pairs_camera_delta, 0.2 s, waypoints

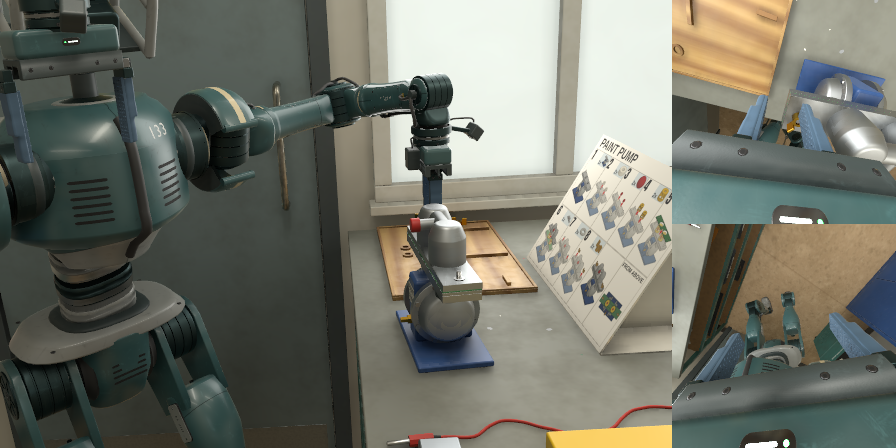R -285 -92 757, 6 95 31, -71 26 -65, 110. L 174 -28 1237, 6 95 31, 8 31 -95, 41. Base. Camera 558, -6 -95 -31

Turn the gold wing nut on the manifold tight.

R: position x=+0 y=+0 z=+0 | L: position x=-13 y=+5 z=-12 rotation rx=-0.1 ry=-0.5 rz=-0.3 grip=+1 | base forward=+0 left=+0 turn_left=+0.0
